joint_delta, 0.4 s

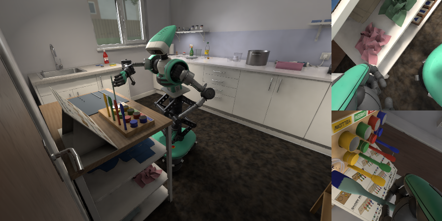R joints 105 12 -87 100 22 -46 -8, 576 199 1049, 96 11 -24, -12 99 -1, 2, tips 18 34 107, 19 56 108, 7 45 63, -10 43 56, -22 41 51. L joints -42 28 9 117 25 -52 7, 172 334 515, -43 0 -90, -90 0 43, 12, tips 17 -28 107, 18 -67 108, 6 -43 74, -10 -40 66, -22 -39 59. Torso joints 167. Base. Camera 669 1226 1347, -38 -80 -46, -90 44 -3

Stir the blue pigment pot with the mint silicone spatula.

R449500484503429504520498t500503498i501495497m500500500r500500501l500500500 Lt500500500i499500500m500500500r500501500l500500500 B500500500
